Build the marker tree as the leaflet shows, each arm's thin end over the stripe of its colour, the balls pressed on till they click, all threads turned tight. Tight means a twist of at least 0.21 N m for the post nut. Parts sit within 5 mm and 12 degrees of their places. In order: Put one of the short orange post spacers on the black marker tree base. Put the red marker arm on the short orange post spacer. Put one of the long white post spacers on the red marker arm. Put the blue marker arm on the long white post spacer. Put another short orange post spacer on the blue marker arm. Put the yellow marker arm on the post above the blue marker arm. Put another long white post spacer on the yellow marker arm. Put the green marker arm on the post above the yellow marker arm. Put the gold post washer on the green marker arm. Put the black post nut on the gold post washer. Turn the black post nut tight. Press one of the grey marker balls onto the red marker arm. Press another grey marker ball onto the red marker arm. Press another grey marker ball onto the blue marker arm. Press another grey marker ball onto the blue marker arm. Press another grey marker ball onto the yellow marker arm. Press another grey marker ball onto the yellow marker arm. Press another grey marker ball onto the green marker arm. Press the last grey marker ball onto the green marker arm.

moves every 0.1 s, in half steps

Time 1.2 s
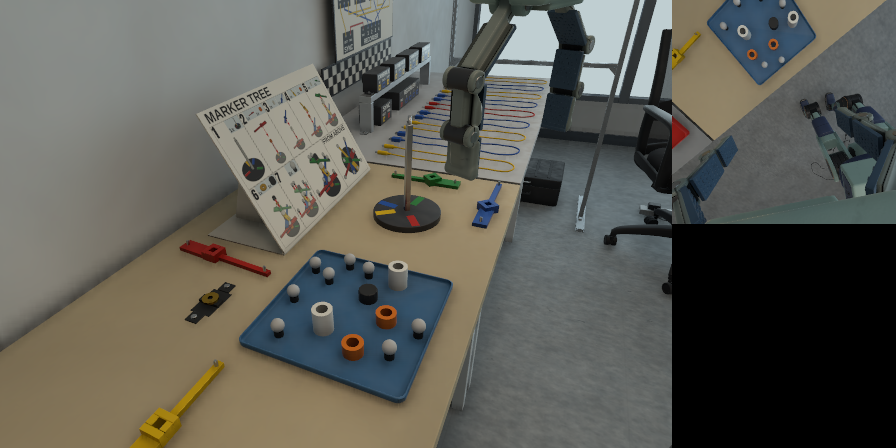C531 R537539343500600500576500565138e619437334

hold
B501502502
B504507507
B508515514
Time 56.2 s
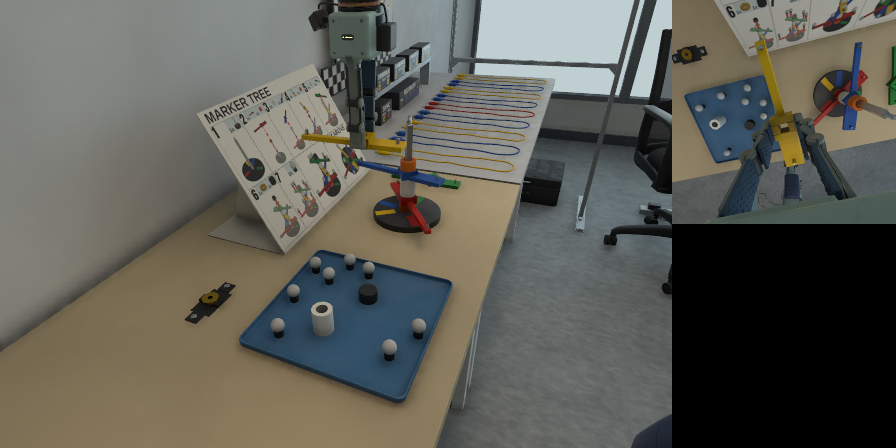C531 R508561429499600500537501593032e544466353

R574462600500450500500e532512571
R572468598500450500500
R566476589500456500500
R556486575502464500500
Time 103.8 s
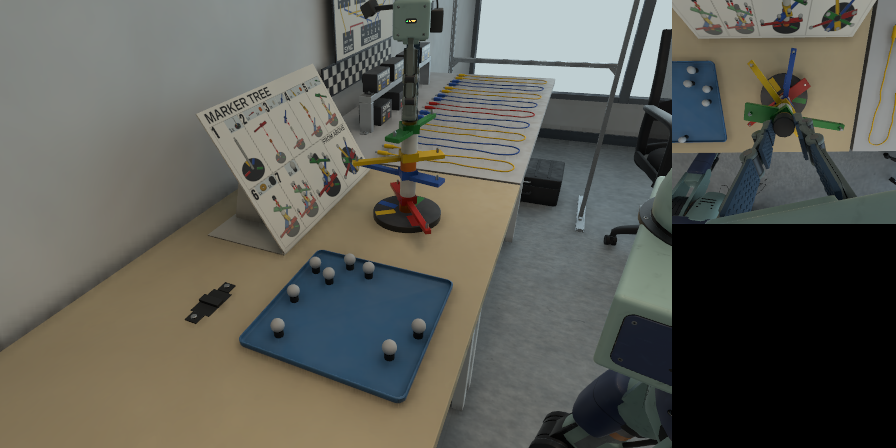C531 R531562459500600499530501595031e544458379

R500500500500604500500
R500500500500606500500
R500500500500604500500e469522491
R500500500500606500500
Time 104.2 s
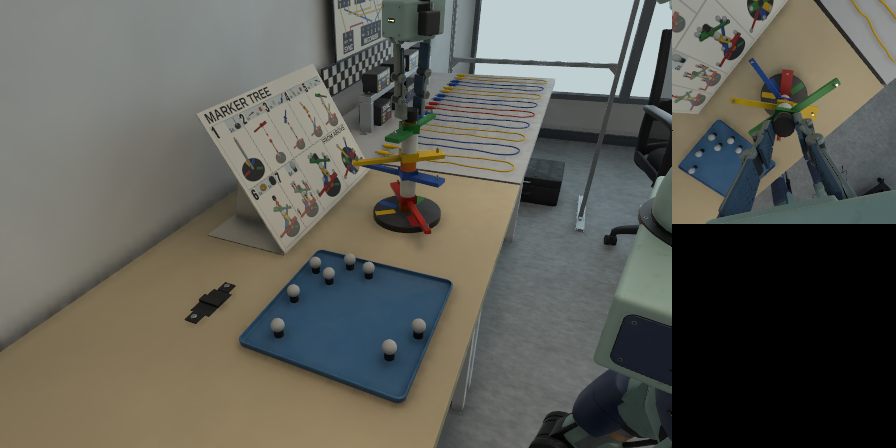C531 R531563459500600500589501545031e537462377

R500500500500606500500
R500500500500606500500e469524493
R500500500500604500500
R500500500500606500500
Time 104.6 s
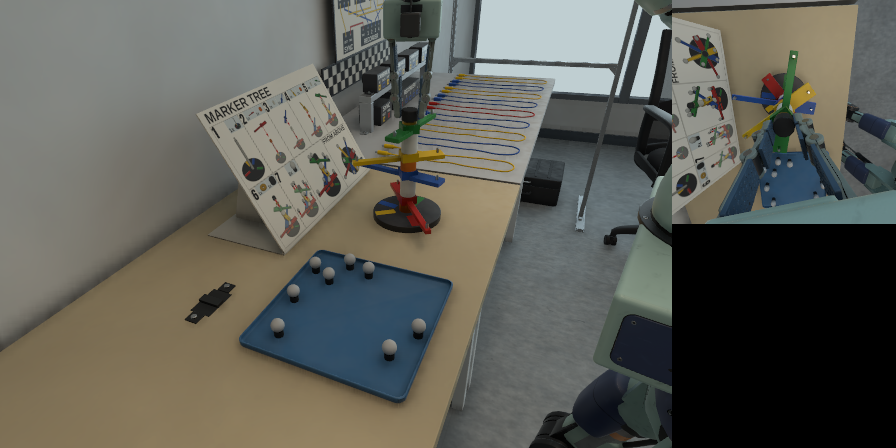C531 R530563459500600500597500477031e531467375

R500500500500606500500e471530493
R500500500500604500500
R500500500500604500500
R500500500500606500500e472532495
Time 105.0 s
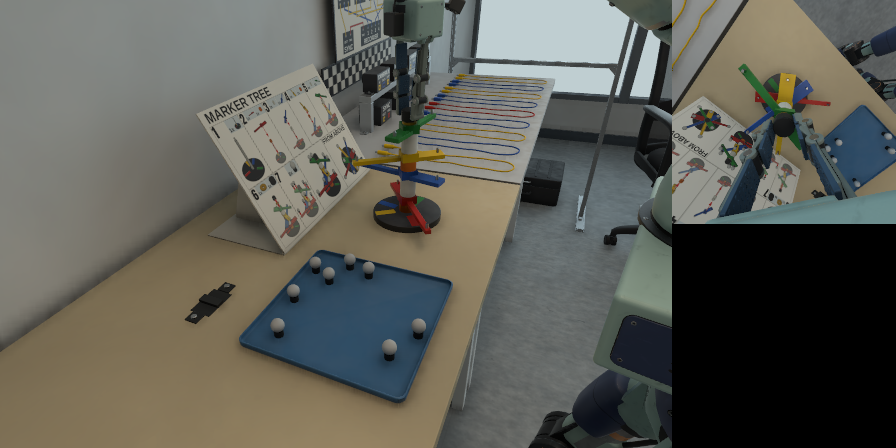C531 R530563459500600499542500409031e525473374

R500500500500608500500
R500500500500606500500
R500500500500606500500e478532496
R500500500500604500500
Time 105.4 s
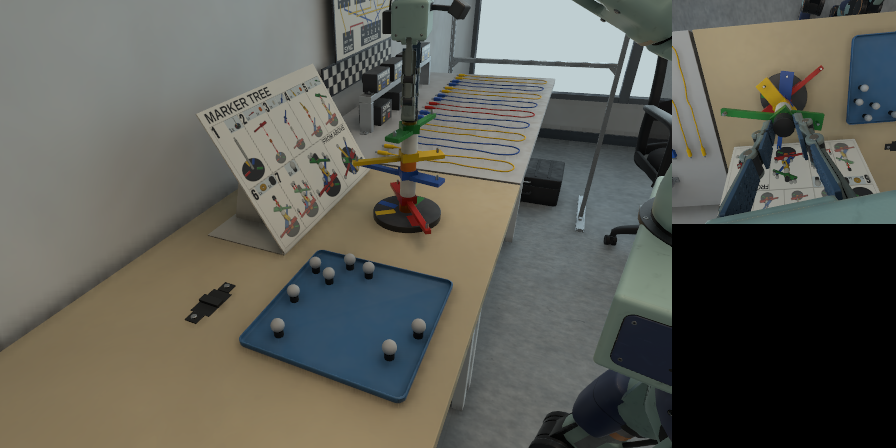C531 R531563459499600500464499407031e520480373

R500500498500602500500
R500500498500590500500e484526499
R500500498500566500510
R498500498500522500500
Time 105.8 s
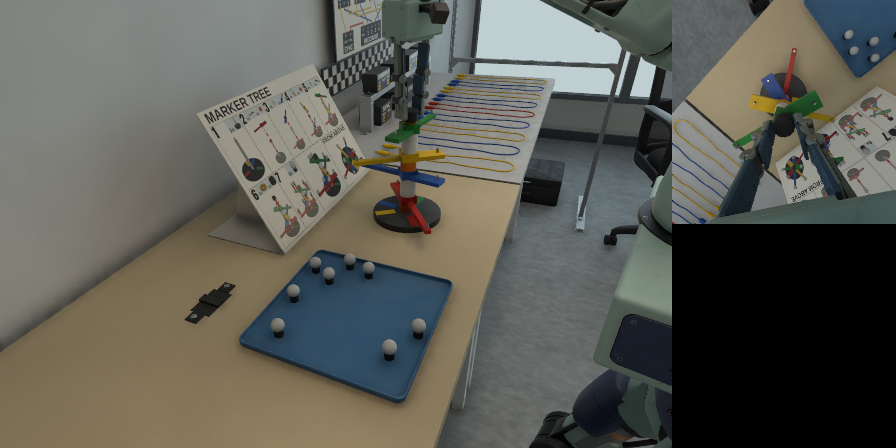C531 R530563459499600500419499442035e517485373

R500500500500478500500
R502500500500434498500
R500500500500404498500e514476500
R500498500500394500500
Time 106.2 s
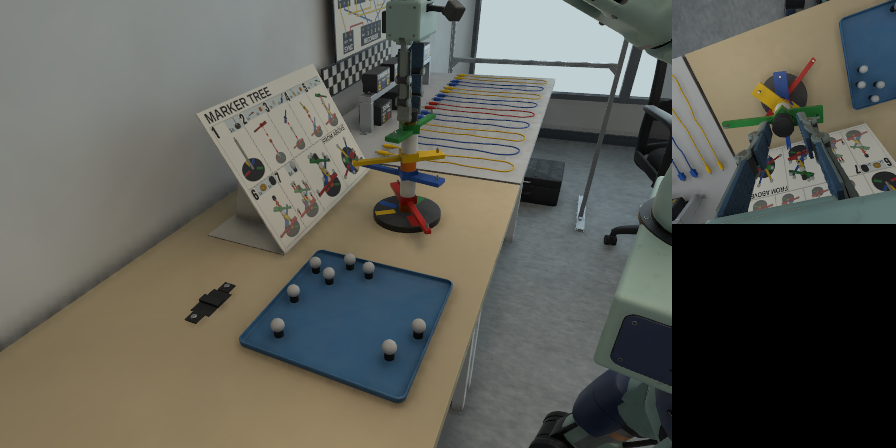C531 R530563459500600500461500408041e519482373

R500500500500394500500e518474503
R502500500500394500500
R500500500500392500500
R500498500500394500500e522472504
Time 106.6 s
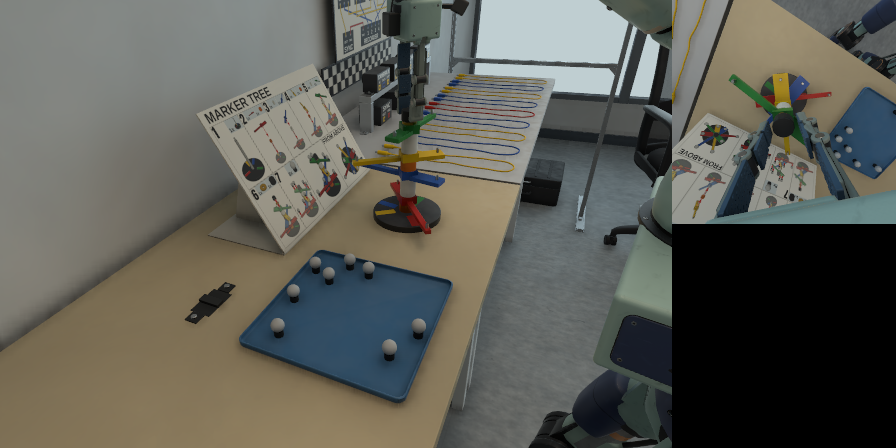C531 R530563459499600499540500409041e523475373

R500500500500394500500
R500500500500394500500
R500500500500392500500e525474506
R500500500500394500500
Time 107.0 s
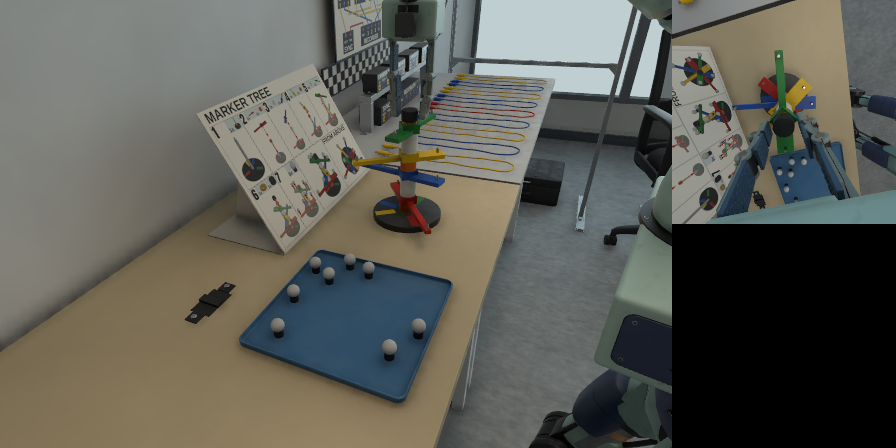C531 R531563459499600499590500457041e529469375

R500500500500392500500
R502498500500392500500e529476507
R500500500500392500500
R498502500500394500500
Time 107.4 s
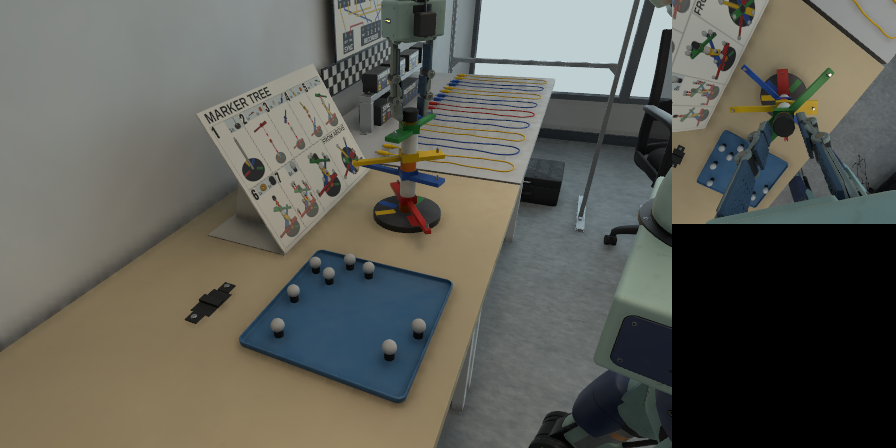C531 R530563459500600499589501546041e535464376

R500500502500394500500e529478509
R502498500500394500500
R500500500500392500500
R500500500500394500500e527486509
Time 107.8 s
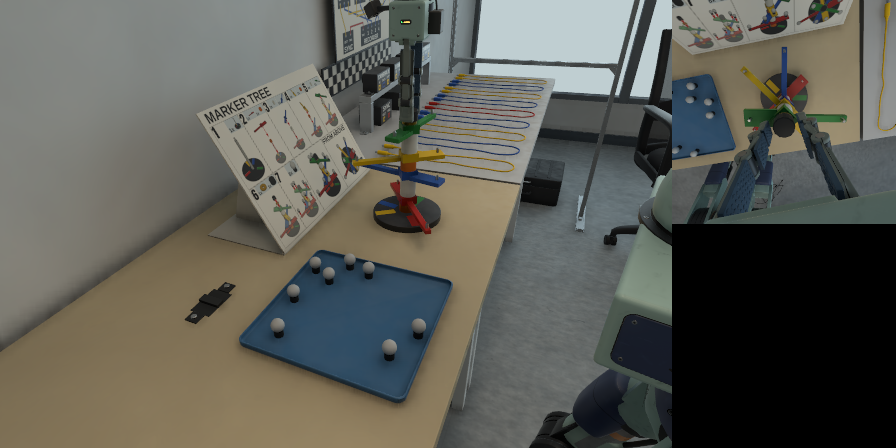C531 R530563459500600499527501596041e542459379

R500500500500394500500
R500500500500394500500
R502500500500392500500e527488509
R500500500500394500500
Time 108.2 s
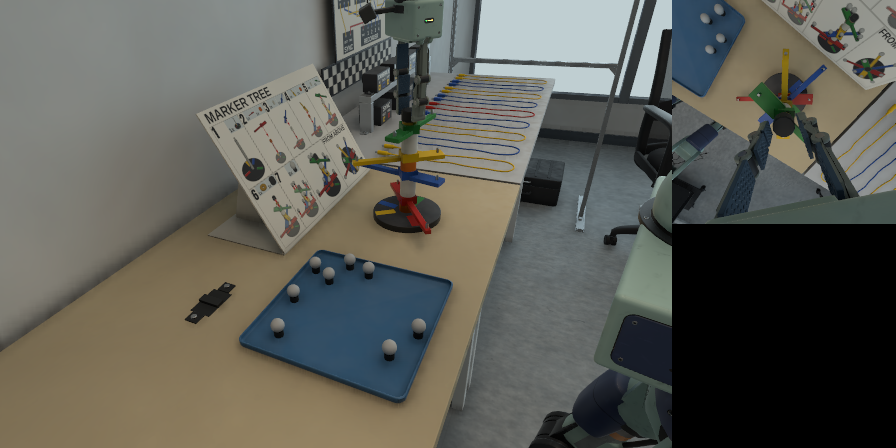C531 R531563459500600499449501586041e548456381

R498500500500394500500
R500498500500392502500
R500500500500396502500e523492508
R500500500500410500500
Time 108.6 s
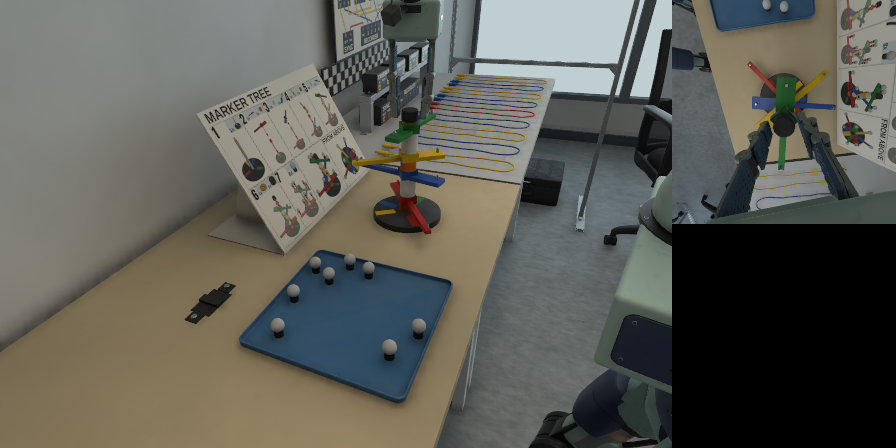C531 R531563459500600499403500524041e554454383

R500500500500432500500
R500500500500462500500
hold
hold
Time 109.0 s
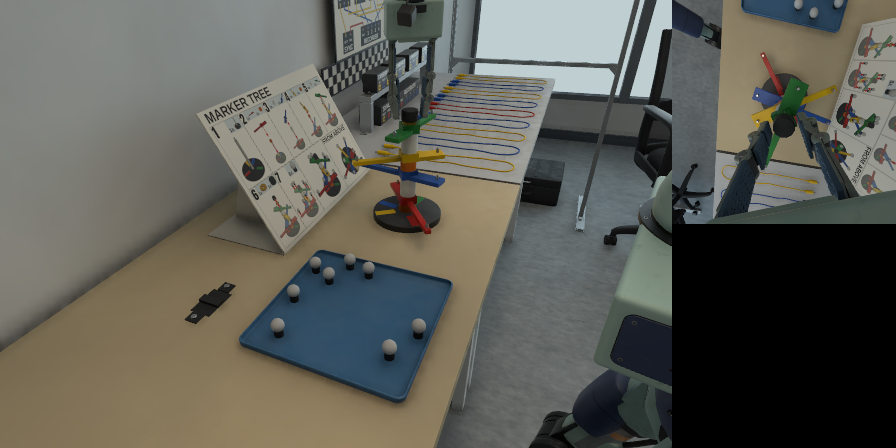C531 R530563459500600499400500500041e556454384

hold
R502500500500518500478
R500500500500538500500
R498500500500566500500
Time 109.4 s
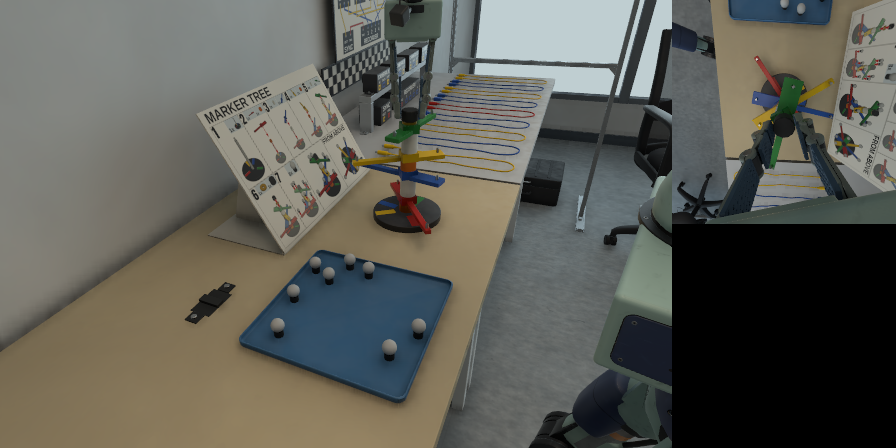C531 R530563459500600500402500520031e555454384

R500500500500592500500e475508490
R500500500500604500500
R500500500500608500500
R500500500500608500500
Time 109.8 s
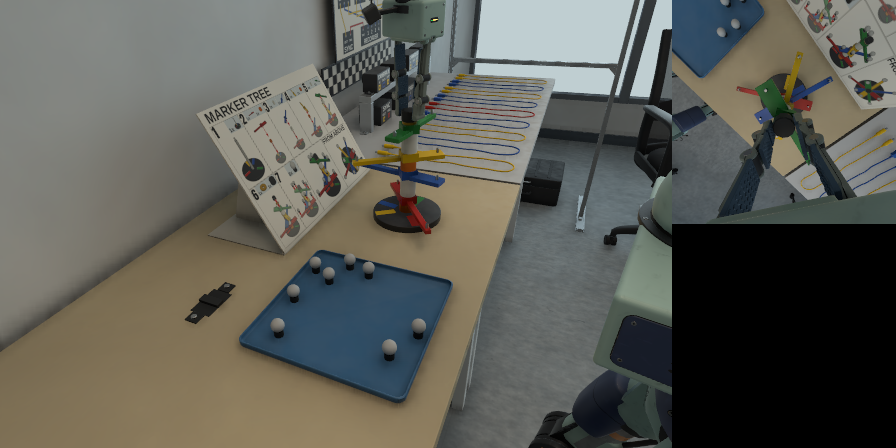C531 R530563459500600499437500578031e550456382

R500500500500606500500e468512488
R500500500500606500500
R500500500500606500500
R500500500500608500500
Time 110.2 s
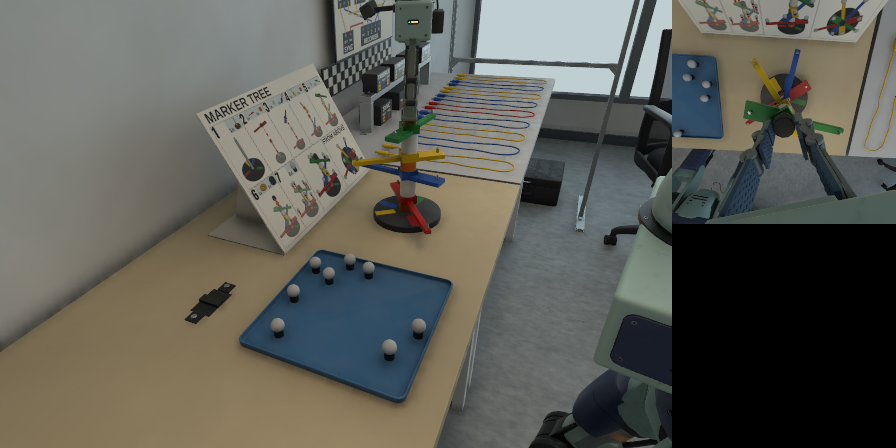C531 R530563459499600500514500599031e544458379

R500500500500606500500e465520490
R500500500500606500500
R500500500498606500500
R500500500498606500500
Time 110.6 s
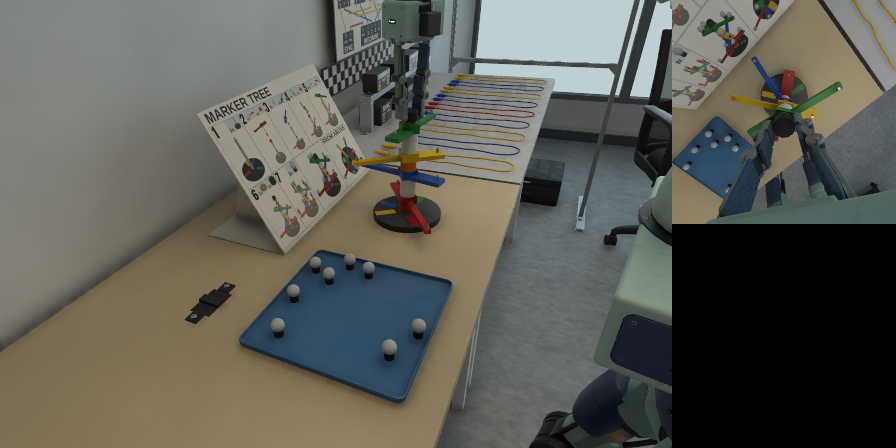C531 R530563459499600500587501549031e537462377

R500500500500608500500e467526490
R500500500500608500500
R500500500500606500500
R500500500500608500500e469526493
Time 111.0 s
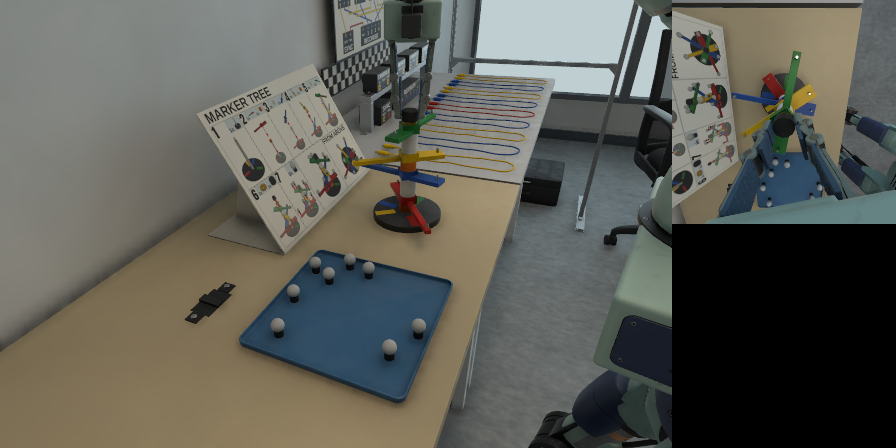C531 R531563459500600500598500481031e531467375

R500500500500608500500
R500500500500606500500
R500500500500608500500e472532495
R500500500500608500500
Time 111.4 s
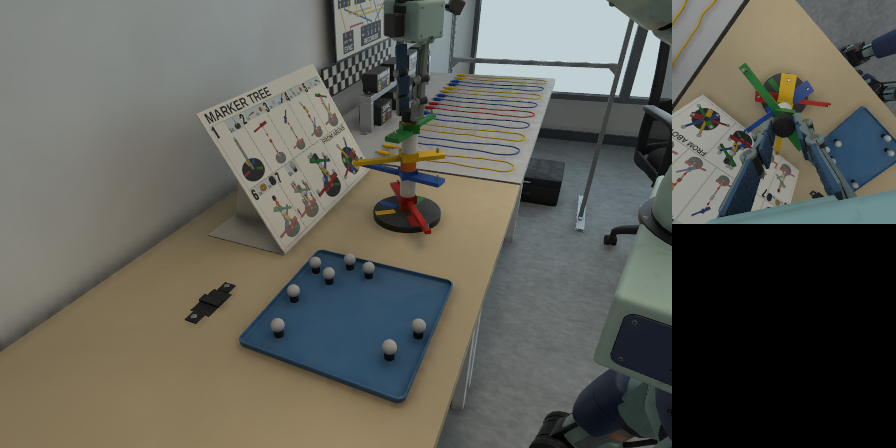C531 R531563459499600499544500410031e525474374

R500500500500606500500
R500500500500606500500e476534496
R498500500500606500500
R498498500500608500500
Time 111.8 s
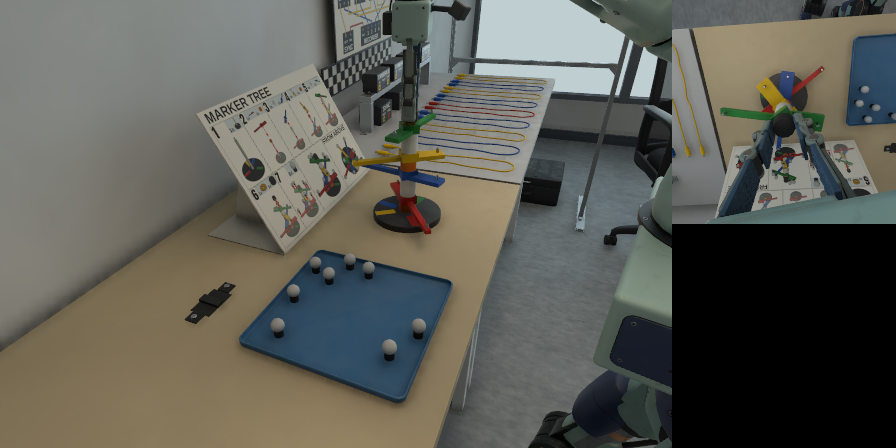C531 R531563459499600500465500406031e520480373

R498498500500604500500e480530499
R498498500500590500500
R498498500500566500510
R498498500500522500500
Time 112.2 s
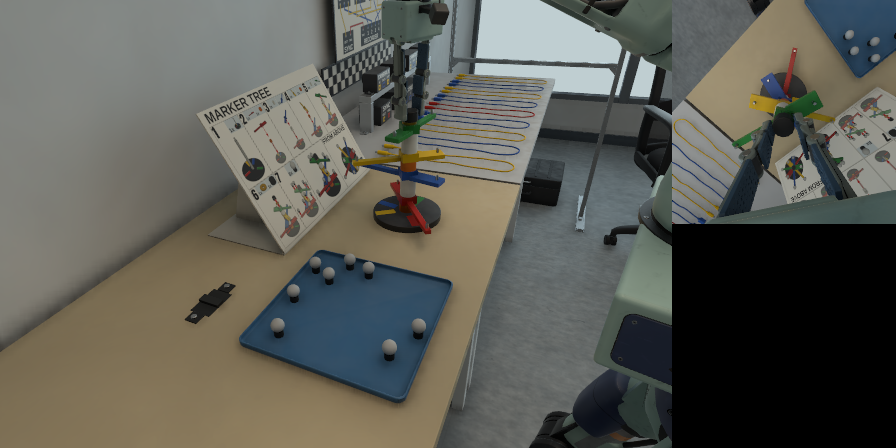C531 R530563459499600500419499441037e516485373

R500500500498478500500
R502502500500436500500e508488501
R502500500500406500500
R502500498500394498500
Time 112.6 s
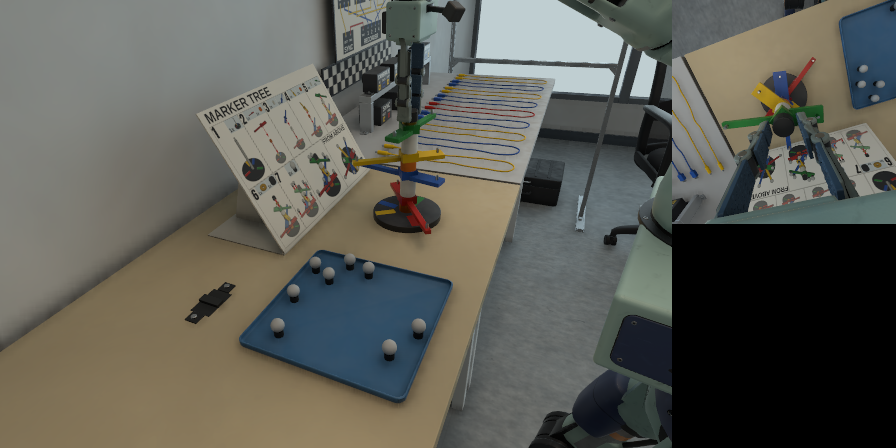C531 R530563459500600499461499408041e518482373

R500500500500392500500e518470501
R500500500500392500500
R500500500500392500500
R500500500500394500500e522472504
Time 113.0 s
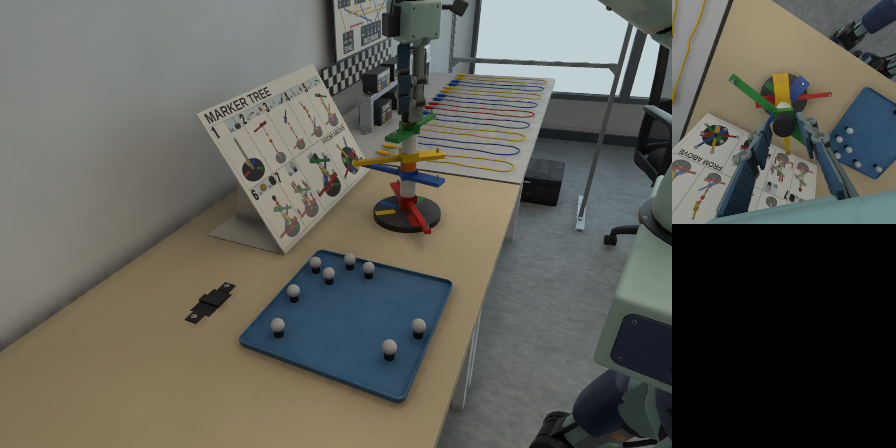C531 R530563459500600499540500408041e523475374

R500500500500394500500
R500500500500392500500
R502498500500392500500e526474504
R502498500500392500500
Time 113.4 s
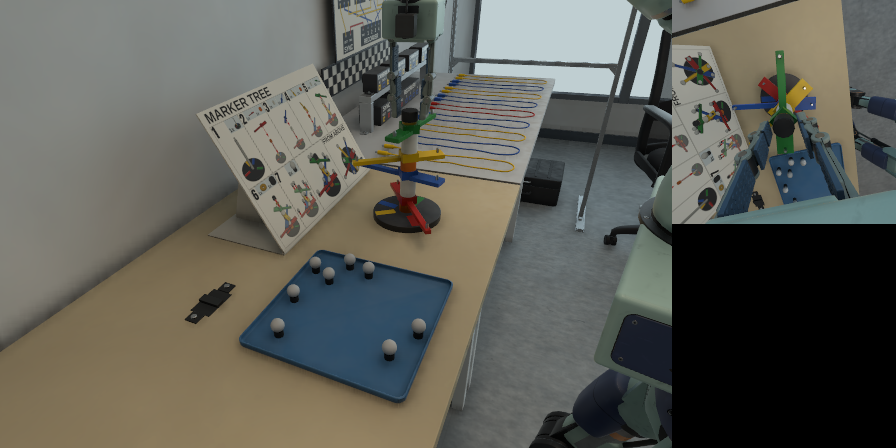C531 R531563459500600499594500466041e529469375

R498500500500394500500
R500500500500392500500e529476507
R500500500500392500500
R500500500500394500500
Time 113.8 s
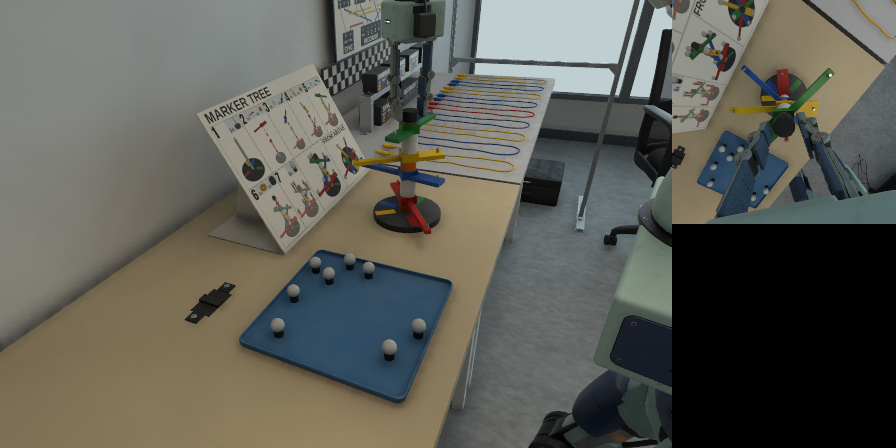C531 R530563459500600499589501546041e535464377

R500500502500392500500e527480509
R502500500500394500500
R500500500500394500500
R500500500500392500500
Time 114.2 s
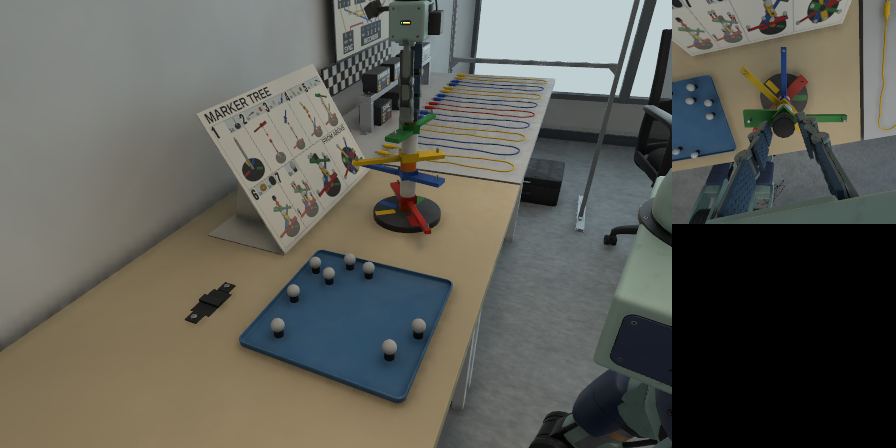C531 R531563459500600499527501596041e542460379

R500500500500392500500e527486509
R500500500500394500500
R500500500500392500500
R500500500500394500500e525488508
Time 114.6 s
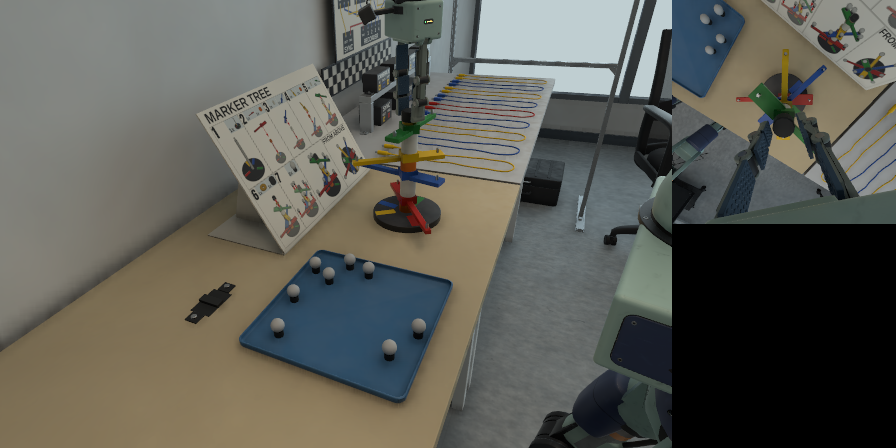C531 R531563459500600499449501586041e548457381

R500500500500392500500
R500500500500392500500
R502500500500396502500e525492508
R500500500500410502500
